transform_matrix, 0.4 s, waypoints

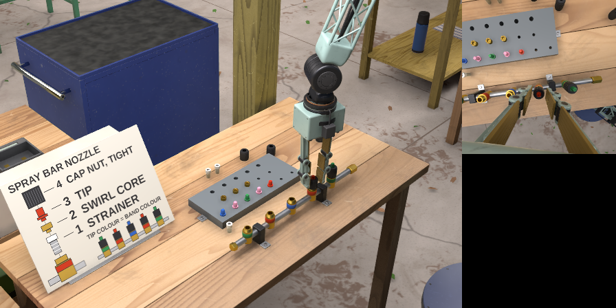R 706 126 111, 0 0 -100, -87 -49 0, 39. Base. Camera 890 1667 1248, 3 -82 -57, -100 -4 0
matrix: 0.492 -0.871 -0.001 0.706 -0.871 -0.492 -0.002 0.126 0.001 0.002 -1.000 0.111; gripper: 0.039
base: 0.000 0.000 0.000

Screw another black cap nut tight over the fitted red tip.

matrix: 0.919 -0.395 0.001 0.706 -0.395 -0.919 -0.002 0.126 0.001 0.001 -1.000 0.110
